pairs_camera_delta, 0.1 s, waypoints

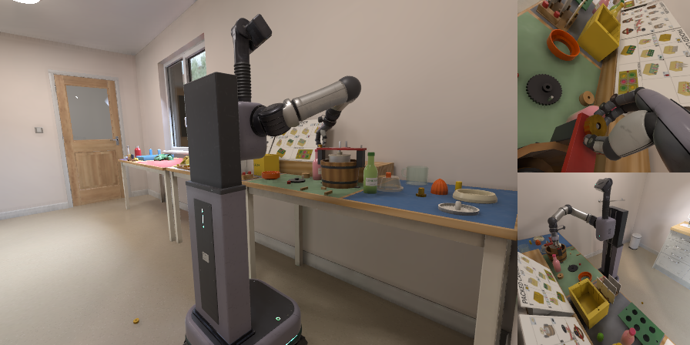R 329 -144 1287, 5 99 13, -34 -10 93, 22, tips 13 22 104, 20 58 105, 4 55 104, -8 35 49. Base. Camera 998, -3 -99 -15

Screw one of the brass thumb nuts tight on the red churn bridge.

position x=-2 y=-1 z=+2 rotation rx=+1.9 ry=+23.8 rz=+3.8 grip=-15 thumb thumb_x=+3 thumb_y=+26 thumb_z=-10 index index_x=-2 index_y=-12 index_z=-4 middle middle_x=+0 middle_y=-11 middle_z=-4 ring ring_x=+0 ring_y=+0 ring_z=+0 | base forward=+0 left=+0 turn_left=+0.0
